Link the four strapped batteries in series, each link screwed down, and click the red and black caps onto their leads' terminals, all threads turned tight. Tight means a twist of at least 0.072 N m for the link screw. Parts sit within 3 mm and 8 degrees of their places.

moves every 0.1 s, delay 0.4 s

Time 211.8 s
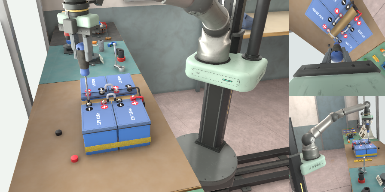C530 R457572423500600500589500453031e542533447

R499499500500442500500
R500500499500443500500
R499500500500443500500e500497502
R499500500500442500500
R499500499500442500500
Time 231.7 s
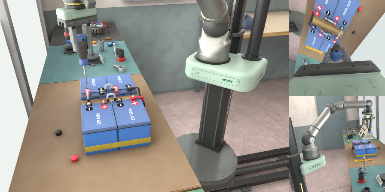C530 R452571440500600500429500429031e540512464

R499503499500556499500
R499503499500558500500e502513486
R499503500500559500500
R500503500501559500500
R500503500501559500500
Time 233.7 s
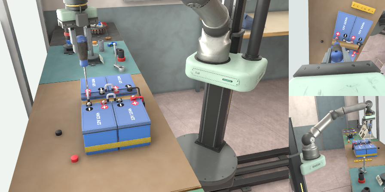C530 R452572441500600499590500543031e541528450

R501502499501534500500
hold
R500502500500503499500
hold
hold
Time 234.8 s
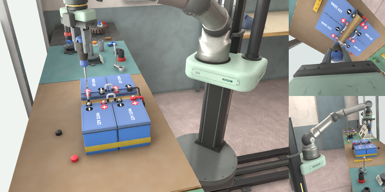C530 R453572440500600500580500441031e541534447

R500500500500443500500
R499499500500443500500
R499500500500442500500
R499500500500442501500
R499500500500443500500
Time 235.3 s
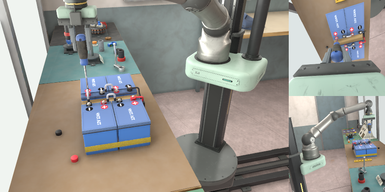C530 R453571440501600500598499518031e541530449

R500499499500442500500e499492505
R499499500500442500500
R500500499500443500500
R500500499500443500500
R500500499500442500500
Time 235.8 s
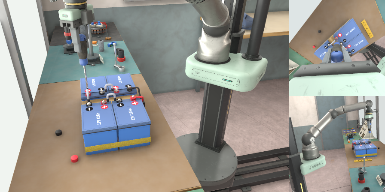C530 R452571440500600500529500596031e541524452

R500499500500443500500
R500499500500443499500e498492507
R501500499500442499500
R501500499500442500500
R501500500499443500500
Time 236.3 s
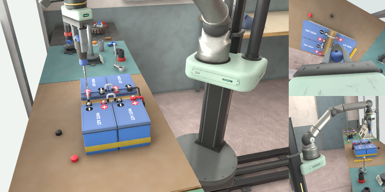C530 R452571440500600500427500569031e541519456

R501500500500443500500
R500500500500442500500
R501500500500446500500
R500503501500467500500
R501506500500493500500
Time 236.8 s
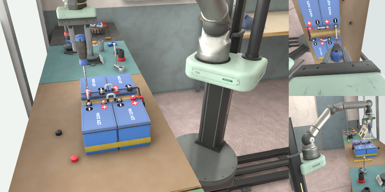C530 R452571440500600500403500477031e540514461

R500504499500523500500e501508492
R499503499500546500500
R499503499500556500500
R499503500500559500500
R499503500500559500500
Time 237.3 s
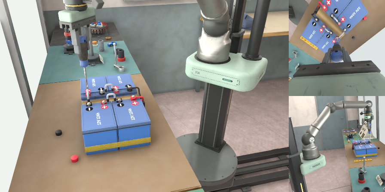C530 R453572440500600500451500413031e540510465

R499503500501559500500
R500503500501559500500
R500503500501559500500
R500503500501559500500
R500503501501559500500e502514489
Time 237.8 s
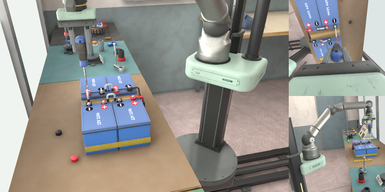C530 R452572440500600499400500493031e540516460

R500503501500559500500
R500503501501559500500
R501503500501558500500
R501503500501558500500
R501503500501559500500
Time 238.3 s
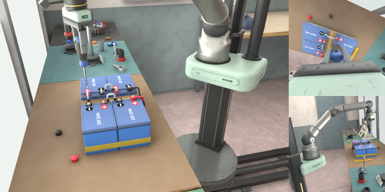C530 R452572440500600500440500580031e541521455

R501503500501559499500
R501503500500559499500e499514492
R501503500500559500500
R501502499501559500500
R501502499501558499500
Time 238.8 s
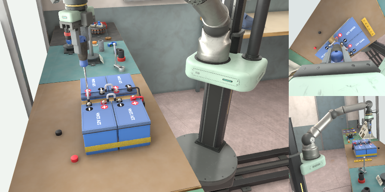C530 R452572441500600499545501590031e541526451

R501502499500559499500
R501502499500555500500
R501502499500534500500
R501502499500512499500
hold
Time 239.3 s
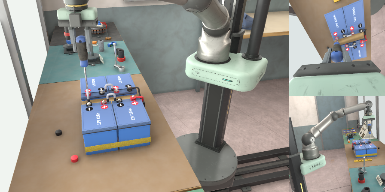C530 R452572441500600500600500500031e541532448

hold
R501499499
R501495500500497499500
R501495500500476499500e499498502
R500498501500454500500
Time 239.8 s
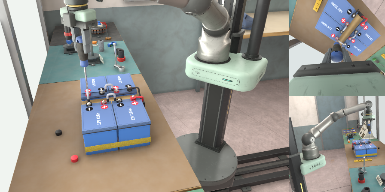C530 R453572440500600500581500441031e541534447

R499500500500444500500
R499499500500443500500
R499499501500443500500
R499499500500442500500
R499500500500442500500e501493504
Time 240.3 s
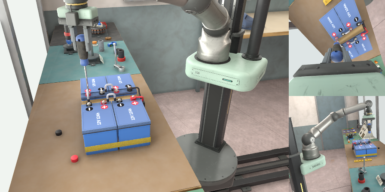C530 R453571440500600500599500484031e541532448

R499500500500442500500
R499500500500443500500
R499499500499443500500
R500500499499442500500
R500500499500442500500e501493505
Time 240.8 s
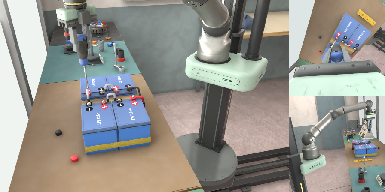C530 R452571441500600500558499581031e541527451

R500500499500443500500
R500500499500442500500
R500499500500442500500
R500499499500443500500
R500500499500443500500
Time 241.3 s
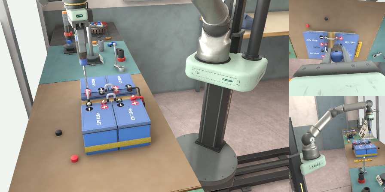C530 R452571440500600500464500593031e541522454

R501500500500442500500
R501500500500442500500
R501499500500443499500
R501499500500442499500e498493508
R501501500500446500500
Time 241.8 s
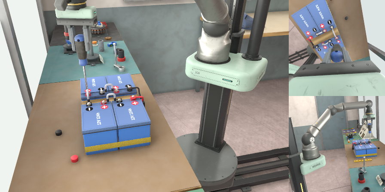C530 R452571440500600500400500510031e541516459

R501504500500467500500
R500506500500493500500
R500505499500523500500
R500503499500546500500
R499503500500556500500
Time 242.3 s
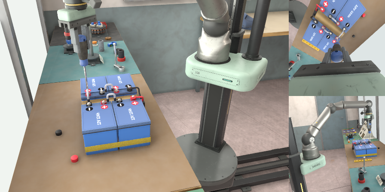C530 R453571440500600500450500413031e540511463

R499503500500559500500
R499503500500559500500
R499503500501558500500
R499503500501559500500e502514488
R500503500501559500500
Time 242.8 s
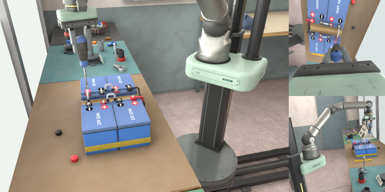C530 R452572440500600500408500461031e540513461

R500503500501559500500
R500503501501559500500
R500503501501559500500
R501503501501559500500
R501503500501559500500e501514490
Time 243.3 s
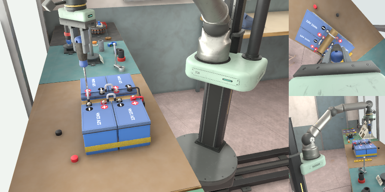C530 R452572440500600500424501565031e541519456

R501503500501558500500
R501503500501558500500
R501502500501559500500
R501503500501559499500
R501503500500559499500
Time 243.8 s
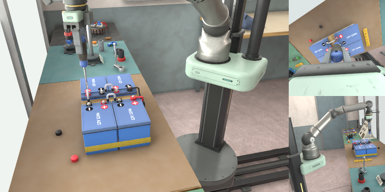C530 R452572441500600499524501597031e541525452

R501502500500559500500e499513494
R501502499501559499500
R501502499501558499500
R501502499500555500500
R501502499500535500500
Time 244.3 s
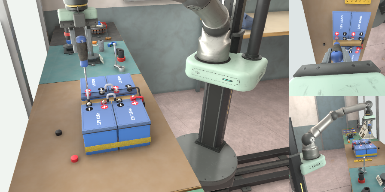C530 R452572441500600499594500533031e541529449

hold
hold
hold
R501499500
R501495500500497499500
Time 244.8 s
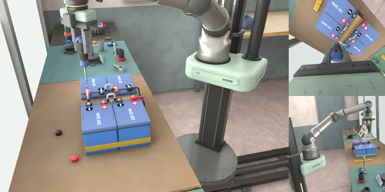C530 R453572440500600500581500441031e541534447

R500495500500476499500
R499498500500454500500e500495502
R499499500500445500500
R500500500500443500500
R499500501500442500500
R499499500500442501500
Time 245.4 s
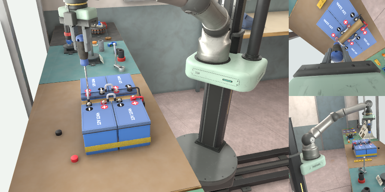C530 R453571440501600500593499464031e540533448

R499499500500443501500
R500500500500443500500e500493504
R500500500500442500500
R499500499500442500500
R499499500500443500500
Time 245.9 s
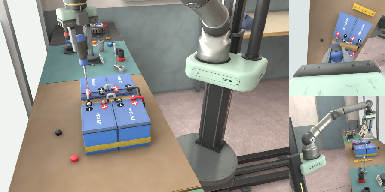C530 R452571440500600500575500566031e541528450

R500500500500442500500
R500500499500442500500
R500499499500443500500e499492506
R500500499500443500500
R501500500500442500500
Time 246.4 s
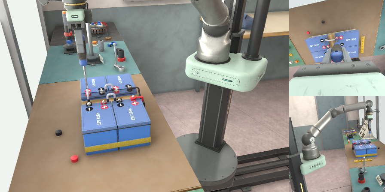C530 R452571440500600500485500599031e541523453

R500499500500442500500
R500499500500443500500
R501500499500442500500
R501500500500442499500
R501500500500443500500e498493508
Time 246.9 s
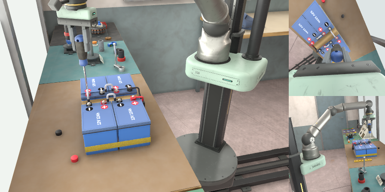C530 R452571440500600500402500520031e541518457

R501500500500447500500
R501503500500467500500
R499506501500488500500
R500505500
hold
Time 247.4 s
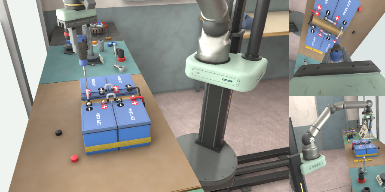C530 R452571440500600500437500422031e540512463

hold
R500503499500525500500
R500503499500550500500
R500503499500558500500
R499503500500558500500
R499503500500559500500
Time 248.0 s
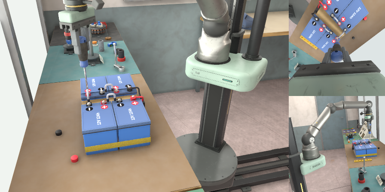C530 R452572440500600500454500411031e540511464

R499502500500559500500
R500502500500559500500e502514487
R500502500501556500500
R500502499501543500500
R500502500500529500500
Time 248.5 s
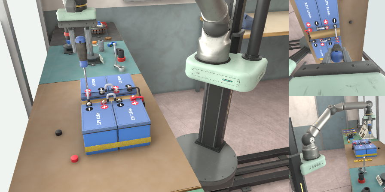C530 R452572440500600500400500493031e541516459

R500502500500523500500
R500500500500495500500
hold
hold
hold
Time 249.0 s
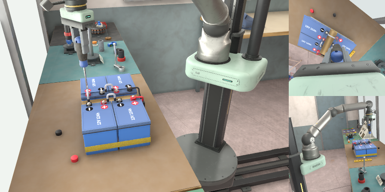C530 R452572440500600500429501570031e541521455

hold
R500501500500519500500
R500502500501534500500
R500503500501524500500
hold
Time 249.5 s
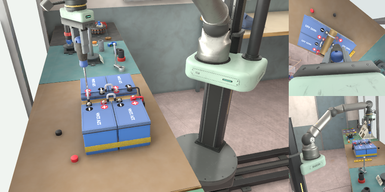C530 R452572440500600500426501567031e541520455

hold
R500499500501503500500
R500495500
R500489501500502500500
R501483501500499500500
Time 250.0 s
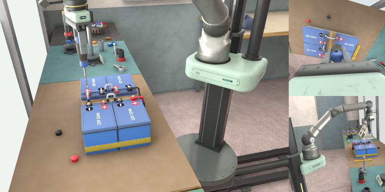C530 R452572440500600500450500586031e541522454

R503473502500490501500
R505474502500477500500
R507487500500463499500
R509496501500453500500
R510500502500449500500e511488504
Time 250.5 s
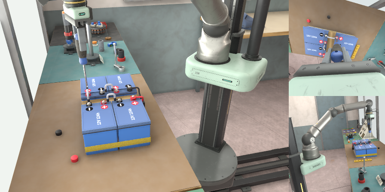C530 R452568440500600501448500586031e541521455

R510501502500448499500
R510500502500448499500
R510499502500449500500
R509500502500448500500
R509500502500449500500
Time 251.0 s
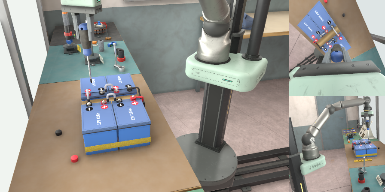C530 R457563441500600500403500523031e544514459

R509502502500451500500
R509505501500455500500e506490508
R506510501500469499500
R503514501500483499500
R501512500500492500500
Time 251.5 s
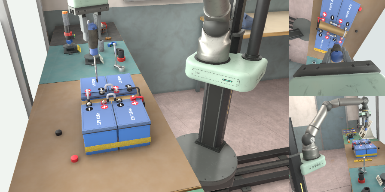C530 R462563442500600500427500431031e549505465

R501508500
R500505500
hold
R500501500
hold
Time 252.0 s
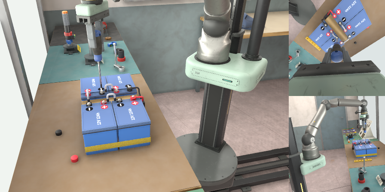C530 R464569442500600500462500408031e551502467

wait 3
R500502500
R500504500
R501505500
R501506500500504500500
R500504500500523500500
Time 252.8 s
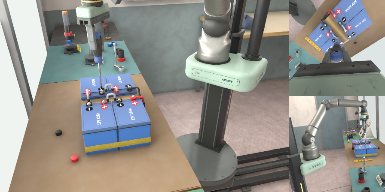C530 R464570442500600500462500408031e551502467

R499504499500543499500
R499504499500553500500
R500504499500555500500e505514483
R500504500500555500500
R499504499501555500500
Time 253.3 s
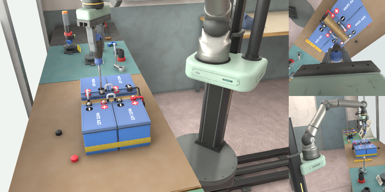C530 R464571443499600500455500411031e552503465

R500504500501555500500
R500504500500555500500
R500504500500555500500
R500504500501555500500e502518485
R500504500501554500500e502518485
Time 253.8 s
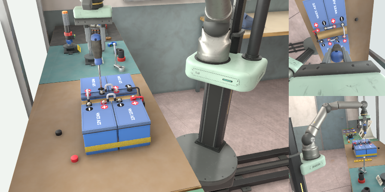C530 R464571443500600500400500499031e553510458

R500503501500554500500e501516488
R500503501500555500500
R500503500501555500500
R500503500501554500500
R501503500501555500500
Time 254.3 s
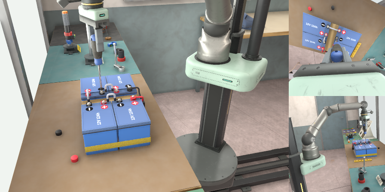C530 R464572443500600500449500586031e554517451

R501503500501555500500e500517490
R501503500501555500500
R501503500501555499500
R501503500500554499500
R501503500500554500500e498517492
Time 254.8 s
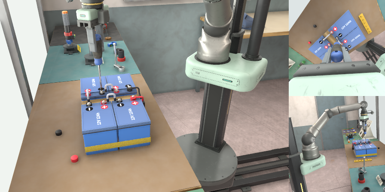C530 R464572443500600499539501592031e554524447

R501503500501555499500e499509496
R501503499501555499500
R501503500500551499500
R501503500500532499500
hold
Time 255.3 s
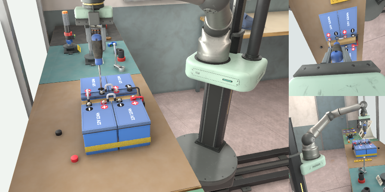C530 R464572443499600499599501514031e553532443

hold
hold
R500499500e500494503
R500496500501497499500e501486507
R500495501500476499500e502481509
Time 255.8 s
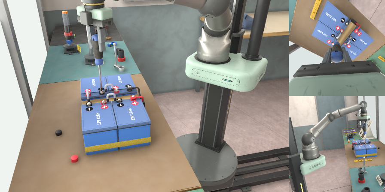C530 R464572443499600500579500439031e553534442

R500497501500454500500e502481509
R499499500500444500500
R500500500500442500500
R499499501500443500500
R499499500500443500500
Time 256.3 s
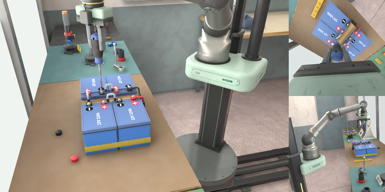C530 R464571443500600500583500444031e553529444

R499500499500442500500e500488508
R499500500500442500500
R500500500500442500500e500489508
R500499500500443500500
R500500499500443500500e499489509
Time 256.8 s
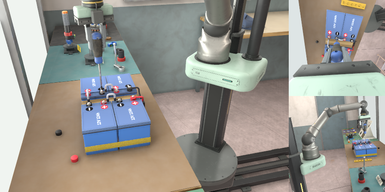C530 R464571443500600500583500555031e554520450

R499500499500442500500
R500500499500443500500
R500499500500443500500
R500499500500442500500
R500500499500442499500
